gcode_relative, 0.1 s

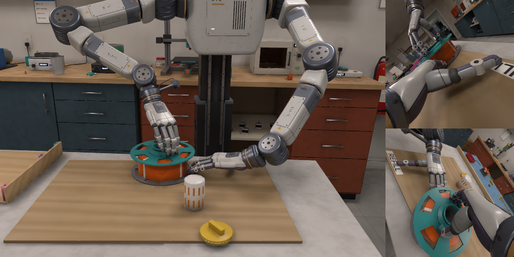R 369 -237 892, 0 0 -100, 89 45 0, 88, tips 11 -5 124, 21 98 126, 4 98 126, -10 99 122, -28 98 106. L 425 -99 787, -15 -38 -91, 35 84 -41, 94, tips 120 -12 55, 22 -119 118, 3 -124 120, -13 -120 116, -34 -118 92. Base. Camera 1322 -275 1280, -94 12 -33, 12 99 1

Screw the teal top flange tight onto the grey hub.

T1 G91 G1 X1.0 Y0.3 Z-0.1 A0.0 B0.0 C-6.9 S86.5
T1 M100 (ring) 0.3 -0.9 -0.3
T2 G91 G1 X0.0 Y0.0 Z0.0 A0.0 B0.0 C0.0 S78.4
